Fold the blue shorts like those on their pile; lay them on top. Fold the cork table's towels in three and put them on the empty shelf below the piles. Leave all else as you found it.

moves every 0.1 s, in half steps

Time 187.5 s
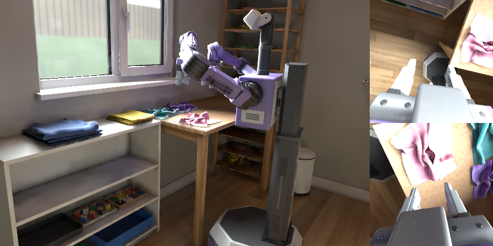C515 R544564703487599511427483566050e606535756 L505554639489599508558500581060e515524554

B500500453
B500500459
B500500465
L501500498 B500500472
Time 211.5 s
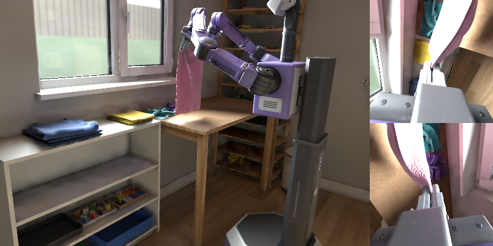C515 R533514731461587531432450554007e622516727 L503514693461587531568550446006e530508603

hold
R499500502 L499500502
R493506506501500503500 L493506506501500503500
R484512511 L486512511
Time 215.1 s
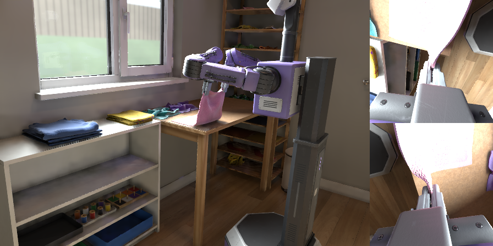C515 R568573703485598511423481561007e644537742 L538572665486598511577518439006e517527581

R528542477494500493500 L528544477494500493500
R529542478494500493500 L528542477494500493500
R530542476492500492500 L530544476493500490500
R528540477494500493500 L529538478495500491500
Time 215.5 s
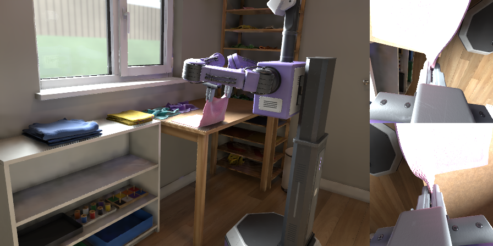C515 R574580699490599508423487562007e646541743 L543580661490599508578512438006e516531580

R518528484496500494500 L520526485496500494500
hold
hold
hold
hold
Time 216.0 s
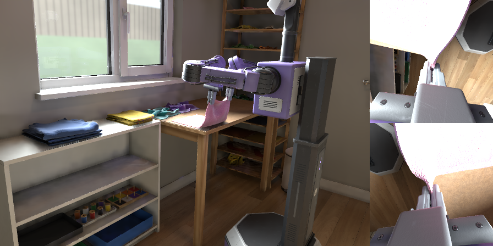C515 R575583698492599507422490562007e647542743 L545583660492599507578510438006e516532579

hold
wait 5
R513514490498500499500 L511516490498502499500
R525530483497500497500e511520500 L520530480495502496500e498522495
R535540476496500494500e514526502 L527540473
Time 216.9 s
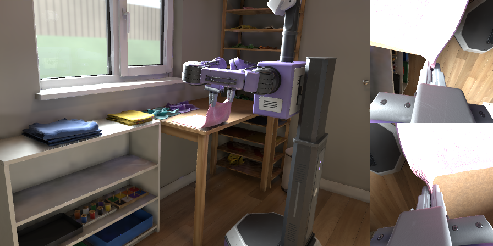C515 R578586696493600506422491562007e648544743 L547586657493600505577508437006e516534579

R534540473496502494500 L529540474496500494500
R533540475495502496500 L530542472496500494500
R533542475495502496500 L529542474494502493500
R535542476496502494500 L529540474
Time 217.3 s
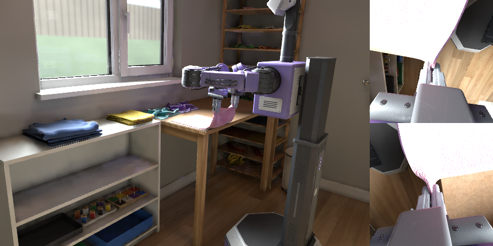C515 R584594691496600503423495563007e650548743 L553594652497600503577504437006e516538577

R533540475496502494500 L527540473495502496500
R533540475496500494500e510524498 L527540473496502494500
R533540475493500495500e516526498 L527540473494502493500
R532536477494500493500e511526496 L529536474494500493500
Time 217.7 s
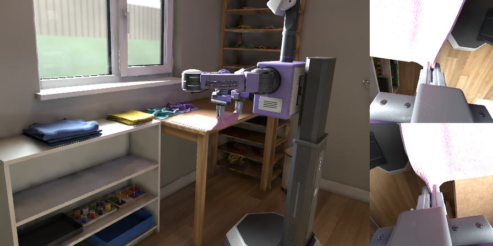C515 R590602687500600500423500564008e652552743 L558601647500600500577500436006e515541575

R529530478494500493500e510520498 L528530477494500493500
R527524479494500493500e507514499 L526526476494500493500
R527524479494500493500 L524524476494500493500
R527524479494500493500 L526524476494500493500
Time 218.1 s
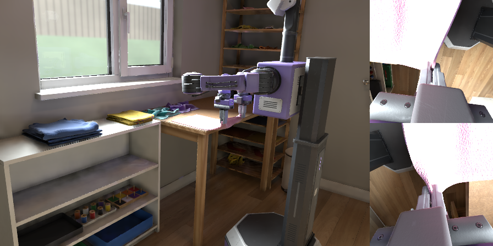C515 R596607683504600497423505564008e654555742 L563606643504600497577495436006e516544574

R529524480494500493500 L525524478494500493500e502520496
R526520481494500493500 L524520480494500493500e502520496
R523514482 L522514481496500494500
R521510483495500496500 L521510483495500496500
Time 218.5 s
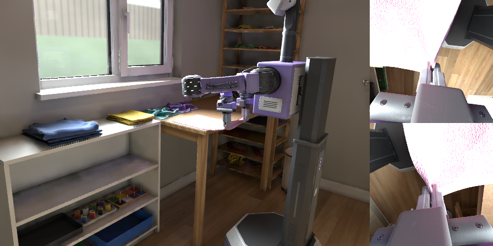C515 R600610679508600494423510563008e655557742 L567610639508599494576490436006e516548574

R520510485 L521510483495500496500
R513506490497500497500 L514506489
hold
R501500498
